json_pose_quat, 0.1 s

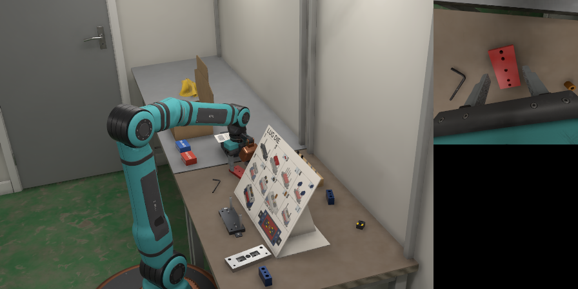R 357 368 40, 0 0 -100, 84 55 0, 62. Base. Camera 360 -1512 1108, -4 89 -46, 100 1 -6
{"arm": {"position": [0.357, 0.368, 0.040], "rotation": [0.001, -0.477, -0.879, 0.002], "gripper": 0.062}, "base": [0.000, 0.000, 0.000]}

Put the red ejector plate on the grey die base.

{"arm": {"position": [0.357, 0.368, 0.024]}}
